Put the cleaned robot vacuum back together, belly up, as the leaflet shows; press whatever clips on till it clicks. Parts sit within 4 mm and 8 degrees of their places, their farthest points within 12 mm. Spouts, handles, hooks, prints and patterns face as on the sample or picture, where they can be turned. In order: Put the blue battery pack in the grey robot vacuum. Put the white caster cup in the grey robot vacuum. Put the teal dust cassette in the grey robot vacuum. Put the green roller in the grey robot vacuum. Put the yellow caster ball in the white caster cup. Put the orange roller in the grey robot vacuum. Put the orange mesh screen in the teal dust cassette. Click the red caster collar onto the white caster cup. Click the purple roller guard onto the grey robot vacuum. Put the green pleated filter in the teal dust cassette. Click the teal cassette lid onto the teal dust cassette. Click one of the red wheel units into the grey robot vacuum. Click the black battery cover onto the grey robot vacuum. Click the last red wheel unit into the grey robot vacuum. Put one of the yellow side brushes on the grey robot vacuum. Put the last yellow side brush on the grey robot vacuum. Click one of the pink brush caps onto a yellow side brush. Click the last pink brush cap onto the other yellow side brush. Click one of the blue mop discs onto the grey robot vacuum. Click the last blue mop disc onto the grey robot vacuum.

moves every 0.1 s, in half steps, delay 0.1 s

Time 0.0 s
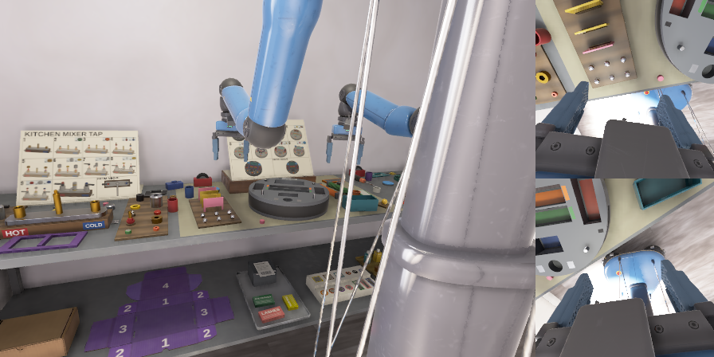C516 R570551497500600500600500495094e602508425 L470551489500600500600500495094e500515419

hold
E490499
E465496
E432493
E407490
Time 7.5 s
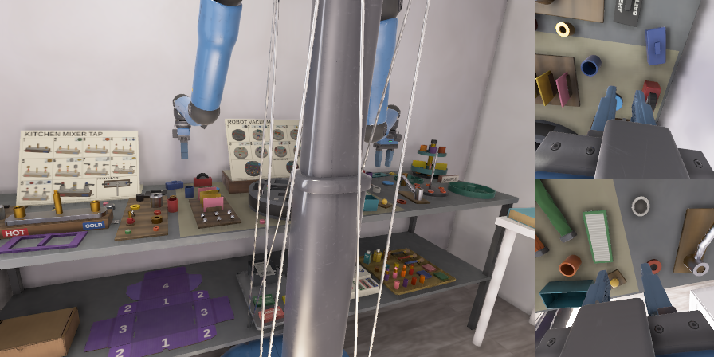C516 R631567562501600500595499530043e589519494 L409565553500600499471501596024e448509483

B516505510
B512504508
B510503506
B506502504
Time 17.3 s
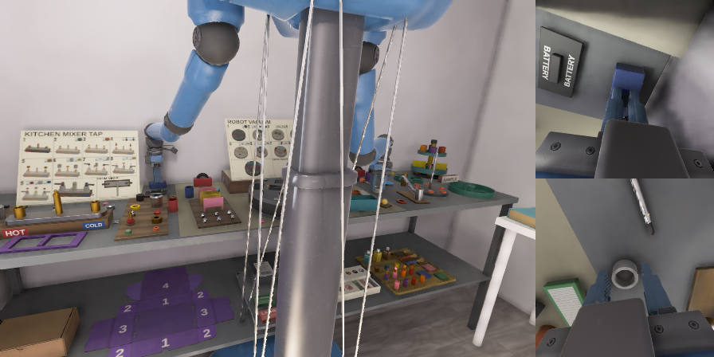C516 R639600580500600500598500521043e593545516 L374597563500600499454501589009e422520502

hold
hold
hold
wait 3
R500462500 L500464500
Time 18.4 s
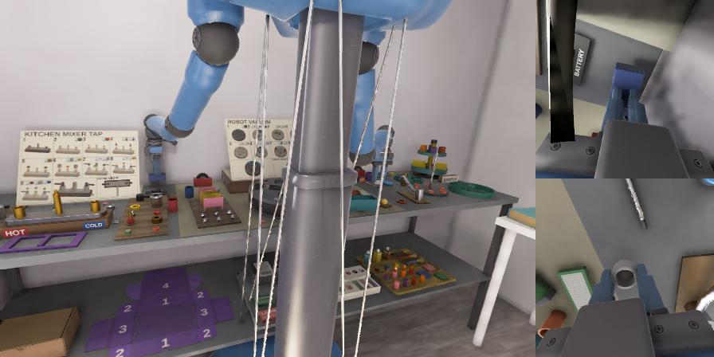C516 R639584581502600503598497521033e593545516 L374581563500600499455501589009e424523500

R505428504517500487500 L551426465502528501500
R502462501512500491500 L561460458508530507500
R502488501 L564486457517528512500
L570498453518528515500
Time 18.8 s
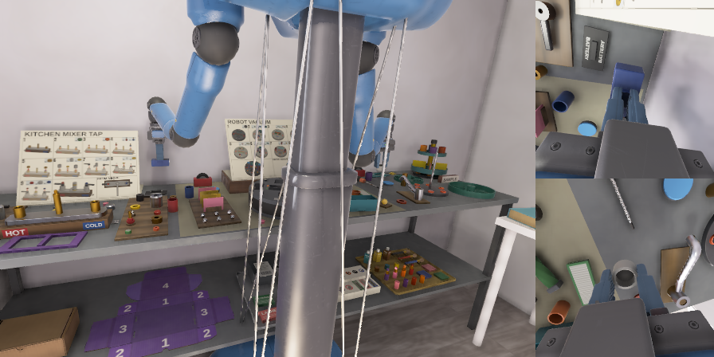C516 R639572581509599512597488520033e592546514 L383568557497600503471496596009e430532494

L575498450517530517500
L583498446514532515500
L583498445511532512500
L573500449507528509500
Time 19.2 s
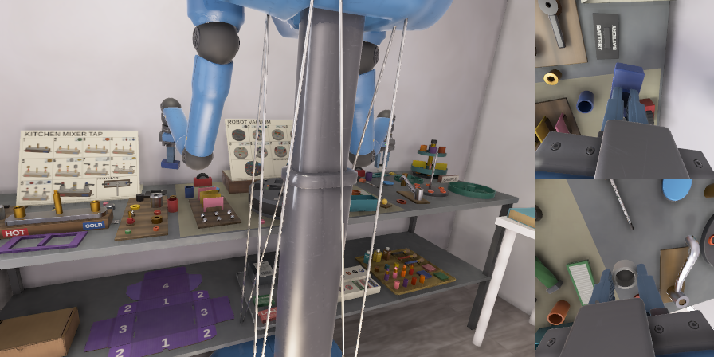C516 R639572581509599512597488520033e592546514 L401568544487597519497481598009e449549472

L559500459504522508500
L533500478502514505500
L511500493
hold
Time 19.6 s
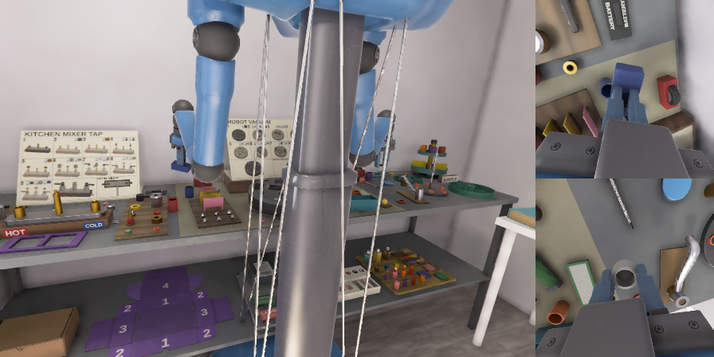C516 R640572581509599512597489520033e592546514 L411567537485596524511478597009e455552465

hold
hold
hold
hold
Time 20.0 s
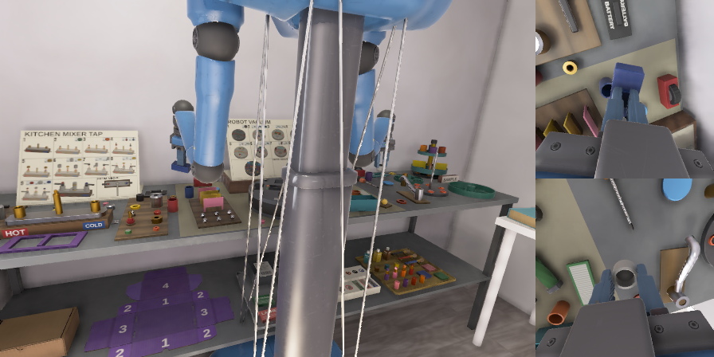C516 R639572581509599512597488520033e592546514 L411568537486596524511478597009e455552464

R501498498
hold
R501500498
hold
hold
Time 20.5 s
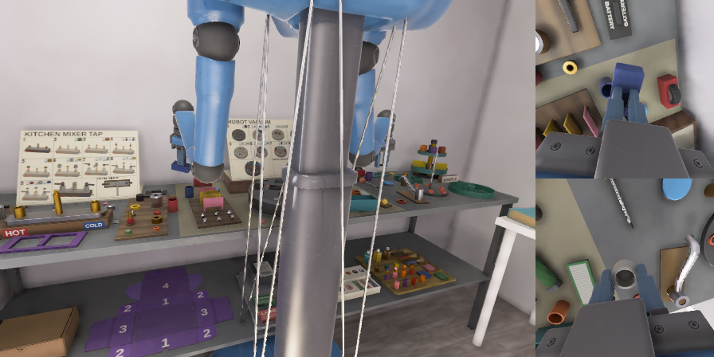C516 R639572581509599512597488520033e592546514 L411568537486596524511478597009e455552464

R500490500e500492500 L500490500e499492502
R500476500e500476500 L500474500e499476502
R500462500e500462500 L500460500e499462502
R500452500e501456503 L501450498e497456503
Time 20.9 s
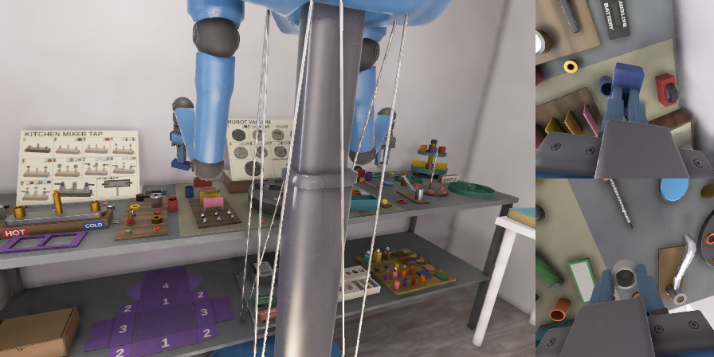C516 R639568581509599512597488520033e592544514 L411564537485596524511478597009e455550465

R501446498e503456503 L501446498e496456505
R501452498e501458503 L501452498e497458503
R500458500e502460501 L501458498e499460502
R500462500e500460500 L500460500e500460500
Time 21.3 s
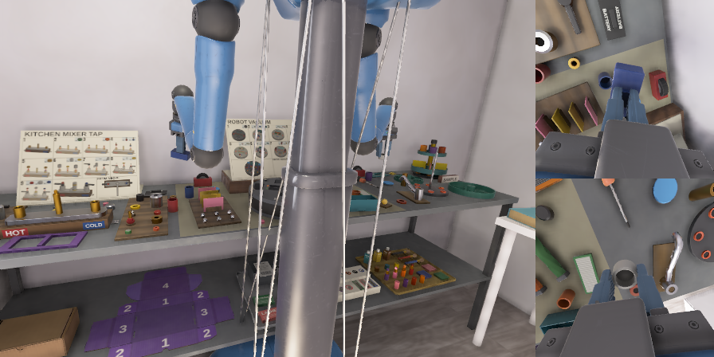C516 R639556581509599512597489520033e592532515 L411552537486596524511478597009e455539465

R500462500e500460500 L500460500e500460500
R501462498e500460500 L500462500e500460500
R501468498e499462497 L501468498e501462496
R500484500e497474497 L501482498e504472495
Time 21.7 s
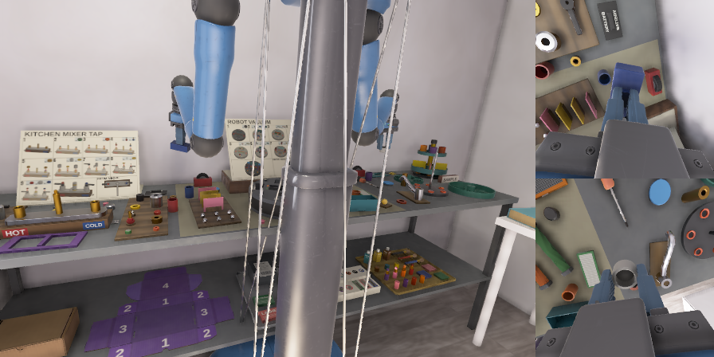C516 R640549581509599512597488520033e592525515 L411545537485596524511478597009e455532465

R500496500
hold
hold
hold
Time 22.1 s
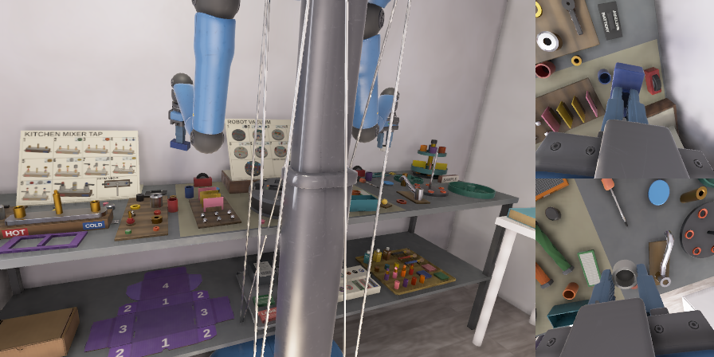C516 R639548581509599512597489520033e592522514 L411544537486596524511478597009e455529464

hold
B493500500
B480500500
B465501500
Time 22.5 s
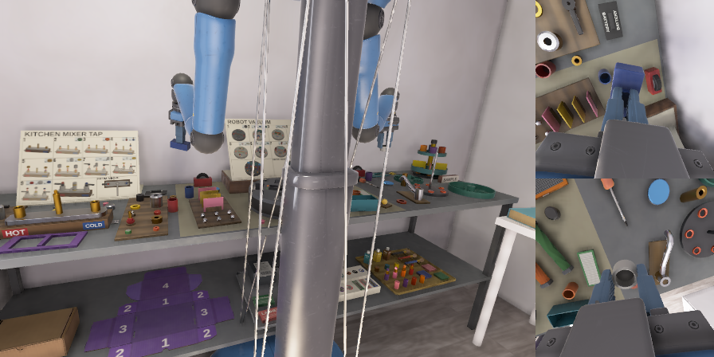C516 R640548579509599512597488520033e593522511 L412545535486596523511478597009e457529461

B458501500
B461501500
B474501500
hold
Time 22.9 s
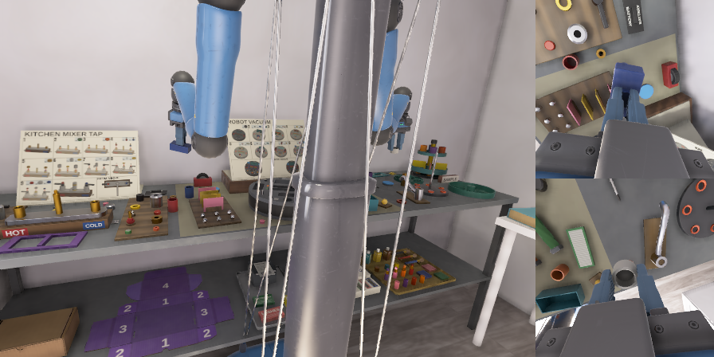C516 R646547562509599513597489520033e597522498 L418543518485596525512477597009e461529449

hold
hold
hold
hold
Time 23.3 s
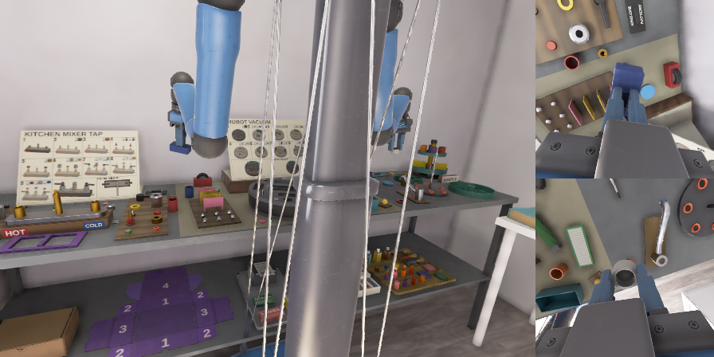C516 R645548565509599512597488521033e598522496 L417545521486596523511478597009e461529446

hold
hold
hold
hold
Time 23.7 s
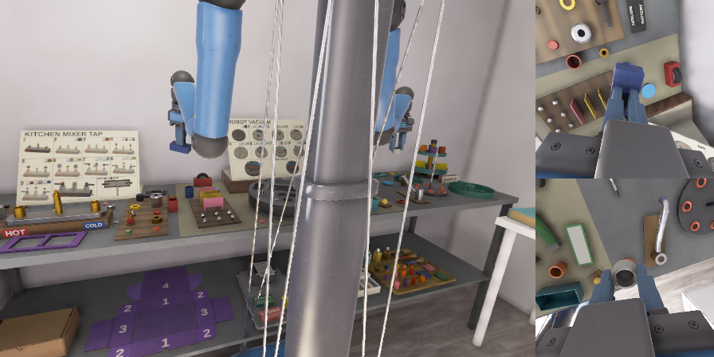C516 R646547562509599513597489520033e598522496 L418543518485596524512477597009e461529446

hold
R468508489503500499500 L519514483496500499500 B500500500
R439510463507500498500 L542524453495500496500
R419512446507500498500 L557532433496500494500
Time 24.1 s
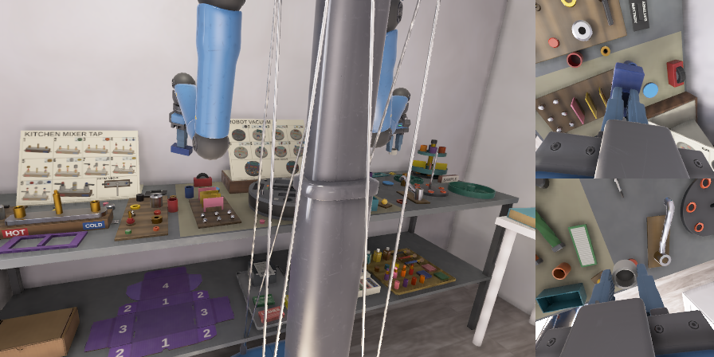C516 R641549562510599514597488520033e596523494 L420546517486597522511480597009e462529445

R411512441506500500500 L561536428494500494500
R407516446 L560540432490500492500
R407520452501500504500 L561542437488500492500
R406522454498498506500 L560542438486500491500
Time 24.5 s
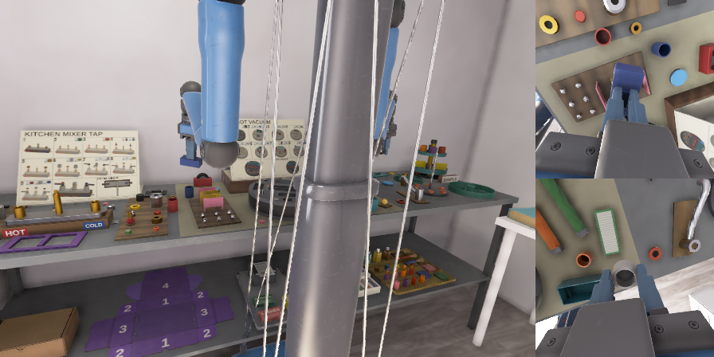C516 R621552549510598518597486519033e583530478 L433554501491598517510484598009e471531430

R405520450495498507500 L563542435484500490500
R407518446495500507500 L562540433484500492500
R407518444495500507500 L560538432486500493500
R405518443495500509500 L550530441487500493500
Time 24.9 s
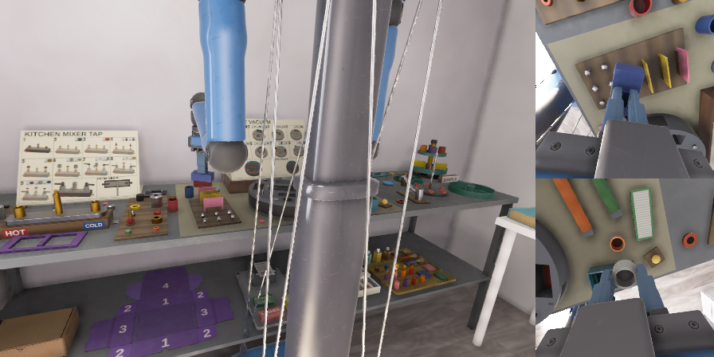C516 R598557536506599515598491520033e573531458 L448565486498600504510496599009e479530412

R405518445493500508500 L536522458491500495500
R404520447491500507500 L520512479495500496500
R403520449489498507500
R405520450488498504500
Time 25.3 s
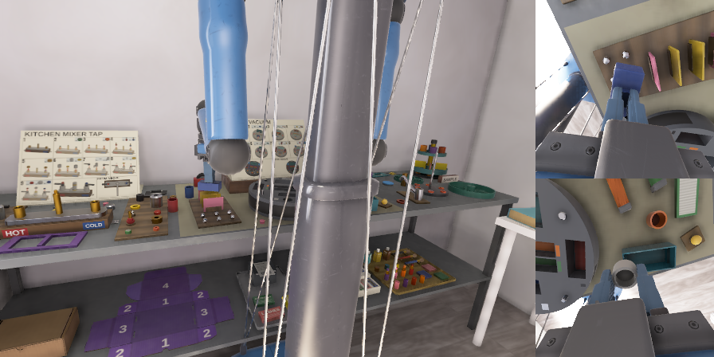C516 R577561524501600509598497521033e574529444 L454568480500600500510500600009e480529407

R407520446488500504500 L500498500
R407518444490500503500
R407518446491500501500
R406520448493500502500
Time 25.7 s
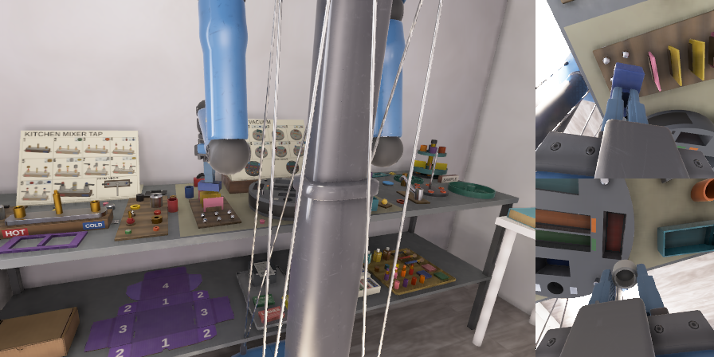C516 R560564514501600503598499521033e580528439 L454568480500600500510500600009e480529407

R406520448495500502500
R404520447
R403518449
R403520449
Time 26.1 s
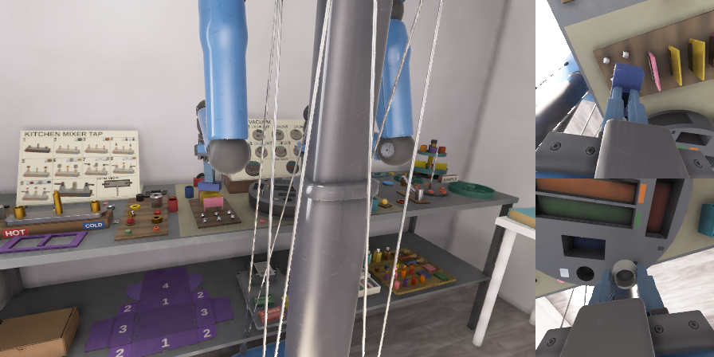C516 R539569502501600500598499521033e591528443 L454568480500600500510500600009e480529407

R409524451
R434538466
R462546480
R484532492
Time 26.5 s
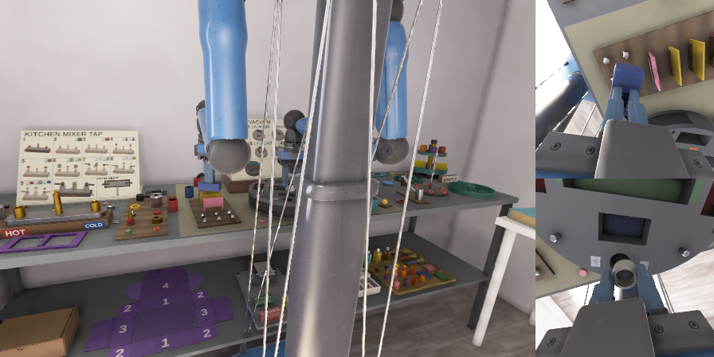C516 R523577493500600500598500521033e591529454 L453568480500600500510500600009e480529407

hold
hold
hold
hold
R498500499
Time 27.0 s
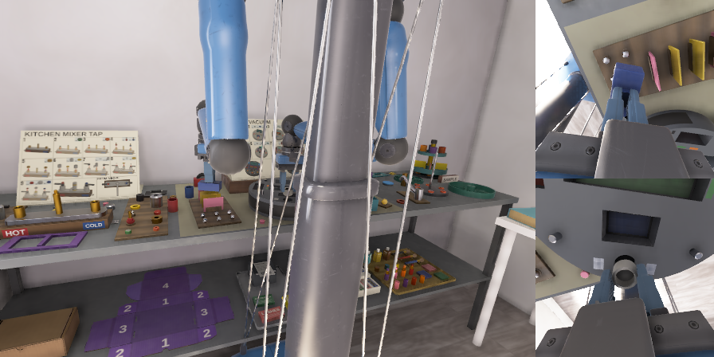C516 R522578493500600500598500521033e591529454 L454568480500600500510500600009e480529407

R499506497
R502518494
R502526494501500498500
R501526496
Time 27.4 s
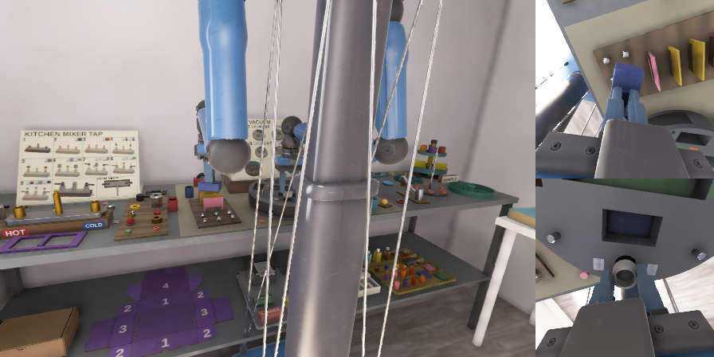C516 R522580492500600500598500521033e592529454 L453568480500600500510500600009e480529407

R500522500
R500520500
R500516500
hold
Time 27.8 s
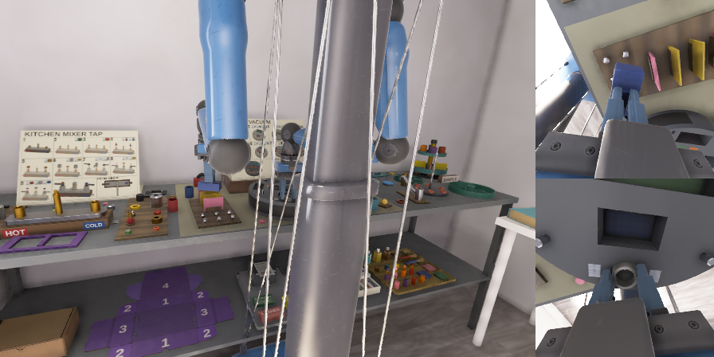C516 R522585492501600500598499521033e592529454 L454568480500600500510500600009e480529407

hold
hold
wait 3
R499500502
hold
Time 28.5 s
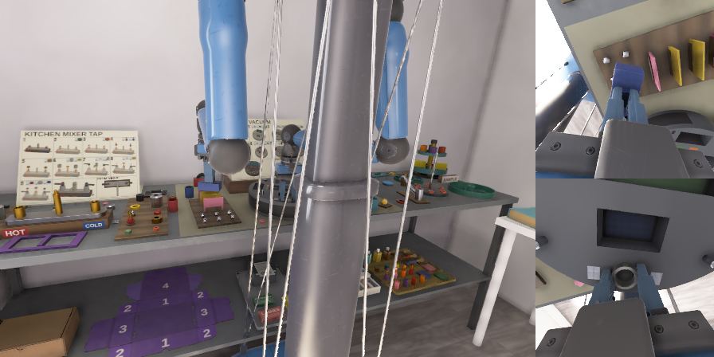C516 R522586492501600500598499521033e592529454 L454568480500600500510500600009e480529407

hold
hold
R501500498500500500510
R501500498500500500507
R500500500
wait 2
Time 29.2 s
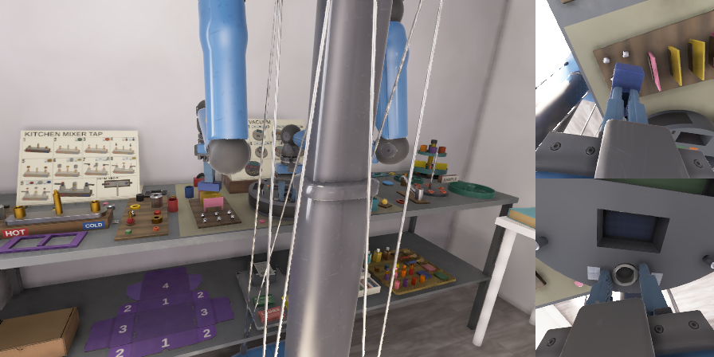C516 R522586492501600500598499521040e592529454 L454568480500600500510500600009e480529407

hold
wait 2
R500484500500496500528
R500470500500492500500
R504464501500482500500
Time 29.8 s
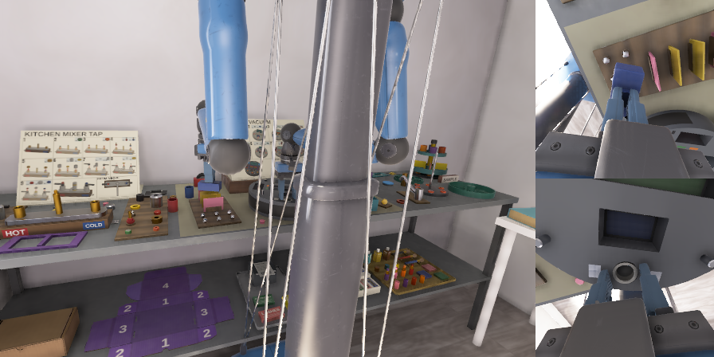C516 R522583492501600500597499524040e592529454 L454568480500600500510500600009e480529407

R508466503500472500500
R515470505500468500500
R521476507500468500500
R528484510498468499500
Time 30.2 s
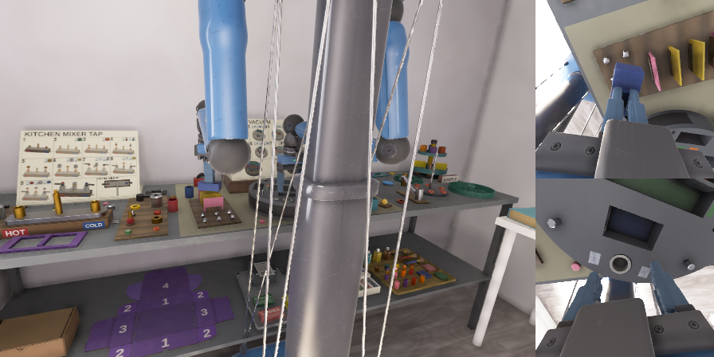C516 R525577493500600500589500545067e593529452 L454568480500600500510500600009e480529407

R530490511500468500500
R530494511500470500500
R526498509500470500500
R517500506500456500500
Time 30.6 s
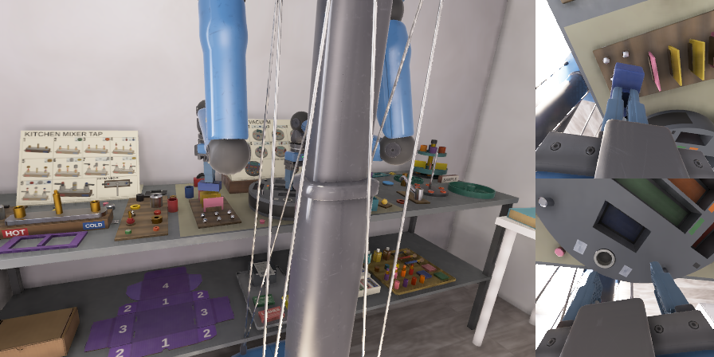C516 R531575496500600500576500565067e594528448 L454568480500600500510500600009e480529407

R506500502501442498500
R500500500501436498500
R500500500500434500500
R500500500500432500500
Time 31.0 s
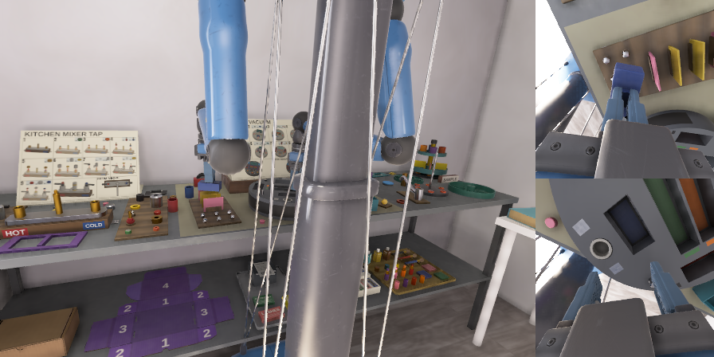C516 R532575496501600500538500592067e594528448 L454568480500600500510500600009e480529407

R500500500500434500500
R500500500500434500500
R500500500500438500500
R500500500500462500500
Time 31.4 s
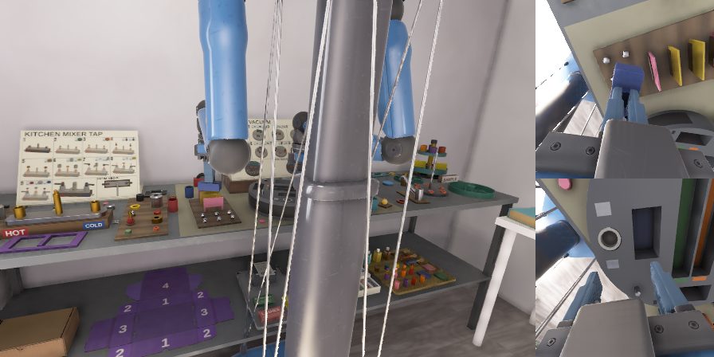C516 R532575496501600500495500600067e594528448 L454568480500600500510500600009e480529407

hold
hold
R500498500500500500500
B500495500
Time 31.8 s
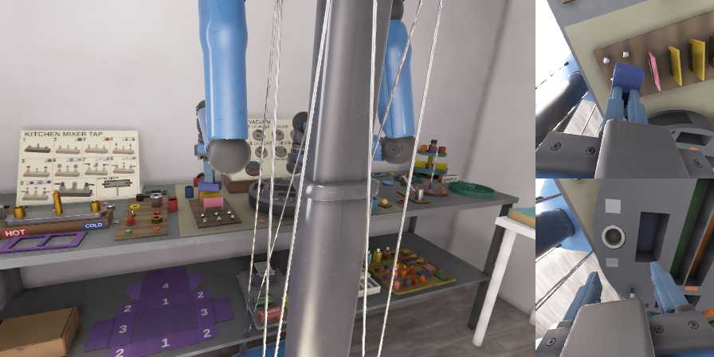C516 R532575496501600500484500599067e594528448 L454568480500600500510500600009e480529407

B500488500
B500478500
B500470500
B501462500
